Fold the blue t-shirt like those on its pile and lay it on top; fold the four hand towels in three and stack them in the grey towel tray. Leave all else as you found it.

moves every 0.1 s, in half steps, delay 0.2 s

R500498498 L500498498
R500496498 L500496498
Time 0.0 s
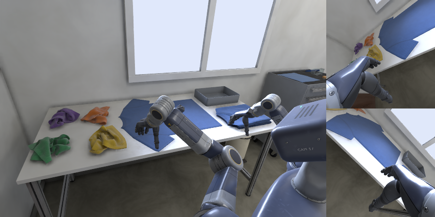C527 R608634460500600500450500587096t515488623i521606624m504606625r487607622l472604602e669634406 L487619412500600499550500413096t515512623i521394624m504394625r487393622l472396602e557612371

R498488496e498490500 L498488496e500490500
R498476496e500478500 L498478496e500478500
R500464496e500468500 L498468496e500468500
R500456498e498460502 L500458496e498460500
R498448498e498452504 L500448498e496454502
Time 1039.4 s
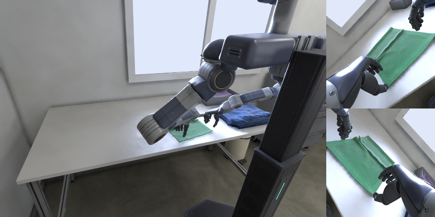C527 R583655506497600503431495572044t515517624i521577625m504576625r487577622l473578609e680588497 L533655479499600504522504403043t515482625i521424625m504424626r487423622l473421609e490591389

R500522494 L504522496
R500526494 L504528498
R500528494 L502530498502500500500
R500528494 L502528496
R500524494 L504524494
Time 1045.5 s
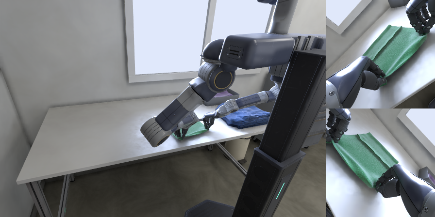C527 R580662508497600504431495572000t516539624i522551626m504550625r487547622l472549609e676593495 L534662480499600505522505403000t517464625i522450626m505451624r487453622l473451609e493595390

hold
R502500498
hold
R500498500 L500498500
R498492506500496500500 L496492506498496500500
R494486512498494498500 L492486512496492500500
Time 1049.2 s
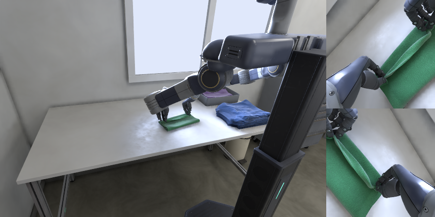C527 R552661551518597484429524566000t516540624i522554626m504551624r487552623l471553610e633577521 L507661523507597476528476407000t517463625i522448626m506448625r487448622l471447610e492585436

R496496504i500519499r501514498 L498496504i499481499m498483500r502491498
R496498504t500492500i500509500m500505500r501507499 L498498506t500508500i500494499m499493500r501493499l502493499
R496498504t500499500i500503500l501502500 L498498506
R498496504 L498496504
R498496504 L496496504t500499500
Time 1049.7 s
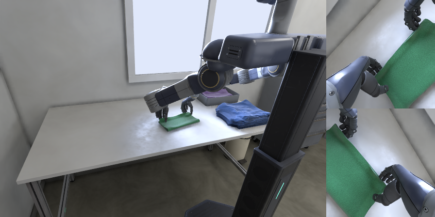C527 R551660553518597484429524566052t515513625i521580625m504579625r487579622l472581609e631576521 L506660525507597476528476407051t515487625i521420626m504421625r488422621l472420610e493584438

R496496504 L496496504
hold
hold
hold
hold
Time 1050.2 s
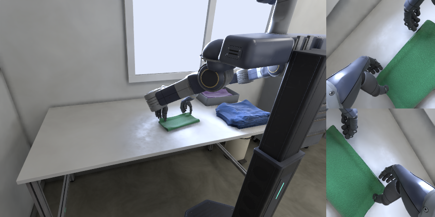C527 R550660555518597484429524566051t515514625i521579625m504580625r487580622l473582609e630576521 L505660526507597477528476407050t515486625i521420626m504421625r487420621l473418609e493584439

hold
R504498496 L504498498
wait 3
R498498500500498502500 L502498502502502500500
R496498504502496504500 L504498508504504500500
R494498506504496504500 L508498514506504500500
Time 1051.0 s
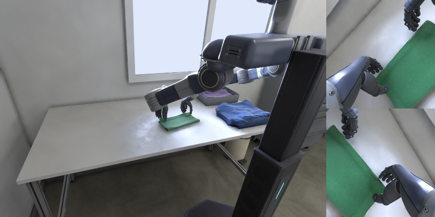C527 R550660554518597484429524566051t515514625i521579625m504580625r487580622l473582609e630576521 L505660526506597477528476407050t515486625i521420626m504421625r487420621l473418609e493584439

R494498508504496504500 L508498516506504502500
R492496506506494506500 L508498514508504502500
R496498504506494508500 L506498510508506502500
R500500500506496508500 L504500504508504502500
R500504496504498506500 L504504500508502502500
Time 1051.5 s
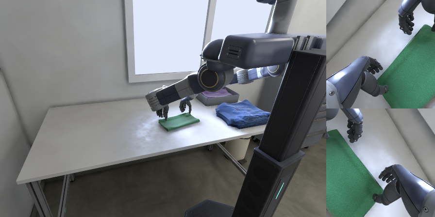C527 R548659557514598488425518563051t515514625i521579625m504580625r487580622l473582609e631577521 L507659531505598482524482405050t515486625i521420626m504421625r487420621l473418609e494585440

R502510496504498504500 L504512496506502502500
R504516496504500504500e500506498 L504516494506500500500
R504516494502500504500 L502514494
R502510494502500504500 L502512494504500502500
R502504496
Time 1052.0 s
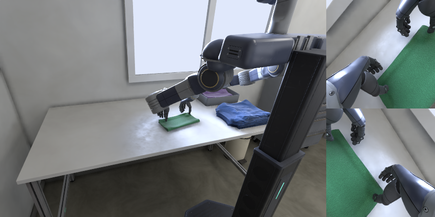C527 R548663557509599492423512562051t515514625i521579625m504580625r487580622l473582609e633579520 L508662531504599488523488403050t515486625i521420626m504421625r487420621l473418609e494587437

R502500498
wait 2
L500500498
R498502496 L498502496
R496508492 L498506494
R496512492 L496508492
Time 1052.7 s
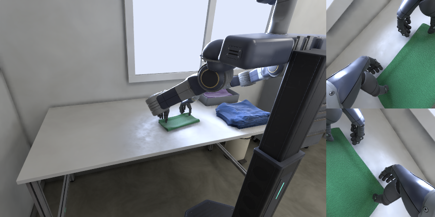C527 R548664557508599493423511562051t515514625i521579625m504580625r487580622l473582609e633580520 L507664531502599489522489403050t515486625i521420626m504421625r487420621l473418609e495588436

R498512494 L496508494
R500510494 L498506496
R500508494t501501500
L502504496
Rt502502500 L500506498
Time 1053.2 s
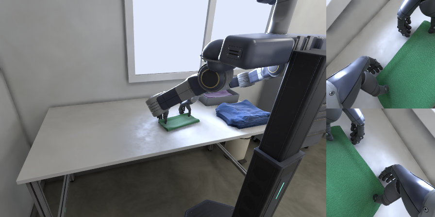C527 R547666556508599493423511562051t514513624i521579625m504579625r487580622l473582609e632581519 L506666530503599489522489403050t515485625i521420626m504421625r487420621l473418609e495589436

R502508496 L500506498
Rt503502500 L500504498
R502510494 L500506498
Rt503503500
R502508494t503503500 L500506496
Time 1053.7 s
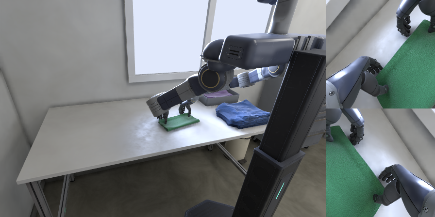C527 R547666556508599493423510562051t514513624i521579625m504579625r487580622l473582609e631581519 L507667530503599489522489403050t515485625i521421626m504421625r487420621l473418609e495589436

Ri501501501 L500508496t499501500
Rt504503500 Li499500500
hold
Lt499501500
Ri500501500 Lt499500500
Rt501505500i500495500m500495500r500496500l500496500 Lt500496500i500504500m500504500r500504500l500503500
R502510494t500505500i500494500r500495500l500495500 L500508494t500495500i500505500m500505500r500505500l500504500
R506510492t499505500m500495500r500495500 L500508490m500505500r500505500l500504500
R508508490i500494500m500495500r500495500l500495500 L500508488t500495500i500505500m500505500r500505500l500504500
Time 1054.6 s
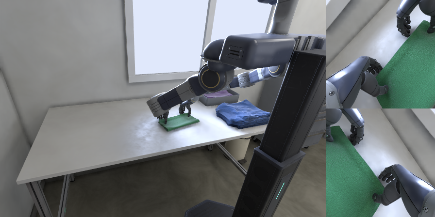C527 R547666556507599493423510563047t516515624i521578626m504577626r487578622l473579609e632581519 L507667530503599490522489403048t515486624i521422626m504423625r487422621l473420609e495589436

R510508492t500504500i500493500m500495500r500495500l500495500 L502506490t500495500i500505500m500505500r500505500l500504500
R508508492t500504501i500493500m500495500r500495500l500495500 L502508490t500496500i500506500m500505500r500505500l500504500
R508508492i500493500m500495500r500495500l500495500 L502508490t500496500i500506500m500505500r500505500l500504500
R510510492t501504501i500493500m500495500r500495500l500495500 L502508490t500496500i500506500m500505500r500505500l500504500
R510510492t501505500i500493500m500495500r500495500l500495500 L500506490500500500500t500496500i500506500m500505500r500505500l500504500
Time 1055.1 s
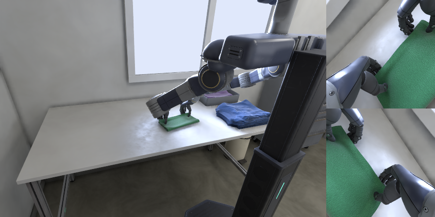C527 R548666554508599493423511562032t514521624i521568626m504569626r487570622l473572609e633581519 L507667528503599489523489403034t515479624i521430626m504431625r487430621l473426609e495590434

R510510492t501505500i500492499m500494500r500495500l500495500 L500506490i500506500m500506500r500505500l500505500
R510510494t501505500i500492499m500494500r500495500l500495500 L502508490t500497501i500506500m500506500r500505500l500505500
R510510494t501504500i500492499m500494499r500495500l500495500 L502508490t499497501i500507500m500506500r500505500l500505500
R510512492t501505500i500493499m500494499r500495500l500495500 L502508488t499497500i500508499m500506499r500505500l500505500
R510512492t500505500i500493499m500494500r500495500l500495500 L502510488t500495500i500509499m500506500r500505500l500505500
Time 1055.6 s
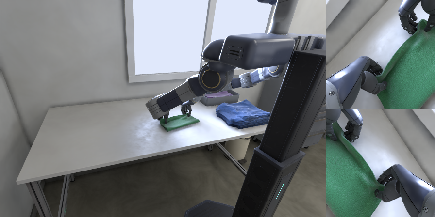C527 R550666553508599493423511562017t515528624i521559626m504561626r487562622l472563609e635582519 L507667526503599489522489403020t515473624i521438626m504440626r487438621l473434609e495590433

R510510492t500505500i499492499r500495500l500495500 L500510490t500495500i500506499m500506500r500505500l500505500
R510512494t500499500i499497499m500495500r500495500l500495500 Lt500501500i500504499m500507499r500505500l500506500
R508512496m500494500r500494500l500494500 L498510492m500508498r500505500l500506500
Rm500493499r500494500l500494500 Lt500490498i499510497m501505497r500507500l500509500
Rm500493499r500494500l500495500 Lt502472491i499518493m501508495
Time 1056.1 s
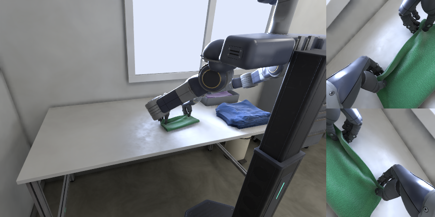C527 R550666552507599493423510562010t515531624i521556627m504555626r487554622l472555609e636582519 L508666525503599489522489403014t515472625i521440627m504445627r487446622l472442609e494591432

Rt501510498i499492498m501496498 Lt504458481i498526488m501512493
Rt502527490i499483493m501493495 Lt505456477i498527487m501514492
R508510498t505542480i498476488m501488492 Ll500501500
Rt505544477i498475487m501486492 Lt504459478m502515492r501502499
Li498527487
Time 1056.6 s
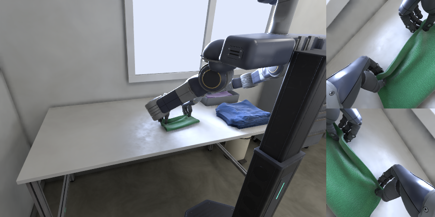C527 R551666552508599493422510562006t515531624i522553626m504552626r487548622l472549609e637582519 L508667525503599489522489403006t517466623i521444626m504446626r487451622l472450609e494591431

Ri497474488 Li498528487m500516492
Rt505542477i498473487m502485492
Rm501484492 Lt502459478
R506504500t505543477i497472486 L500504494i497528486m500517491
R508498498502500500500m502484492 L500498494m500517492
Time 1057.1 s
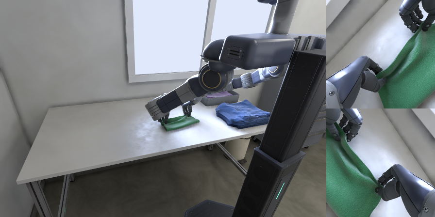C527 R551666552508599493422510562004t516533624i521553626m503552626r487548622l472549609e637582519 L508667525503599490522489403005t519466623i521445626m505446626r488452622l472451610e494591431

R508492498m501483492 L500490494502498502500t503458477i497529486
R508484496502500502500t505544476m501483491 L500482492504498502500
R510476496504500502500i497471486m502483491r501499499 L500476490504500502500m502517491
R510472496504502502500 L502470492504500502500t502457476i496530485
R508472496t506545475i497471485 L500470492504498502500
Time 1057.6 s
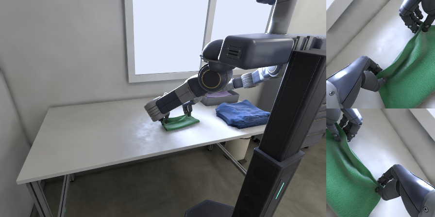C527 R551663551506600494422509562003t516534624i521553626m503551627r487548622l472549609e640582519 L508664524503600491523491403004t519465624i522445627m504447627r488452622l472451610e493591428

R508472498502500502500 L498470492504498502500
R506474500504500502500e512488506 L498472494504500502500m503517491
R508476500i497471485e510488506 L498474494
R508480498502500502500t506545475e510494502 L498480494502498502500
R506484500e506494502 L498484496m503517491
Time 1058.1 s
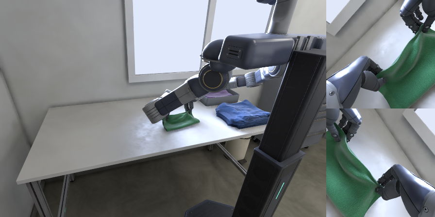C527 R552656550504600497422505563003t515534624i521553626m502551627r487548622l472549609e644579520 L509656523501600495523495403004t519465624i522445627m502448627r488452622l472451610e492591425

hold
hold
hold
hold
hold
hold
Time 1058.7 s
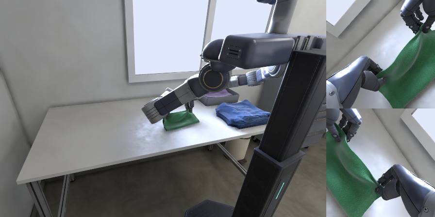C527 R552654550503600497422504563003t516534624i521552626m502551627r487548622l472549609e645579520 L509654523501600496523496403004t520465624i522445627m504448627r488452622l472451610e491591425

R506496500 L498496496
R508488496 L500488492
R510476492 L502476486
R512466486 L504464482e486488490
R514458484 L506458480e484486490
R514452486 L506452482500500500500e486486492
R514448490 L506448486e486484496
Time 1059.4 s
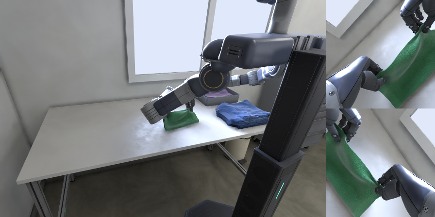C527 R553649547503600497422504563003t516534624i521552626m502551627r487548622l472549609e649577520 L510649521501600496523496403004t520465624i522445627m504448627r488452622l472451610e489589422

R512448496 L506448492
R512450504502502500500 L506448500500500502500
R516450512502502502500 L508448508502500502500
R522450518e524472506 L512448514504500500500
R526450524502500502500e524468506 L516450520
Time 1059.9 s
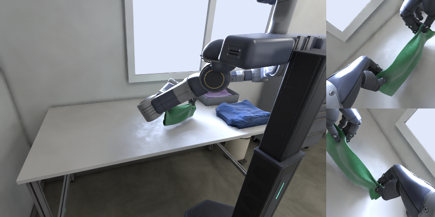C527 R556635546503600498422503563003t515534624i521552626m502551627r487548622l472549609e653572522 L513635519500600497523497403004t520465624i522445627m504448627r488452622l472451610e486586423

R528450528504502502500e524472504 L518450524502500502500t502457476i496531485
R530454530e524476502 L520452528502500502500
R531458532502500502500e526478500 L522456530504500502500
R531460534502500502500e524478500 L522460528t502456475m502518490
R531462532502502502500e524480498 L520462528504500502500
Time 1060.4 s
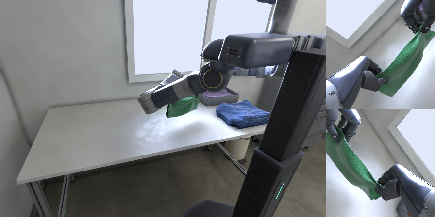C527 R561623553501600500423501564003t515534624i521553626m502551627r487548622l472549609e660565523 L518623526500600499522499402004t520465624i522445627m504448627r488452622l472451610e487580432

R533466531502502502500e520480498 L522464530
R533468533504502502500 L523464532504500500500
R535468537 L525466534504500500500
R535470539502502502500 L525470534
R535474539502502502500 L525474534502500502500
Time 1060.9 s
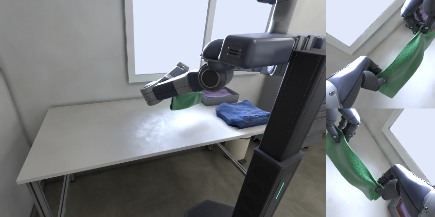C527 R568614562498600502423497564003t515534624i521553626m502551627r487548622l472549609e666560522 L525614535500600503521503402003t519465624i521445627m503448627r488452622l472451610e490575443

R533478535 L523476532504500502500e517478538
R528482530502500500500 L516482526e514480530
R522486522 L510486518
R514492512502502500500 L504492508
L498496500
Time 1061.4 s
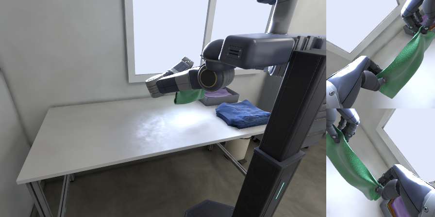C527 R575608571497600503423496564003t515534624i521553626m502551627r487548622l472549609e670558521 L532608544499600504521504402003t519465624i521445627m503448627r488452622l472451610e494570452

hold
R504498500502500500500
hold
hold
hold
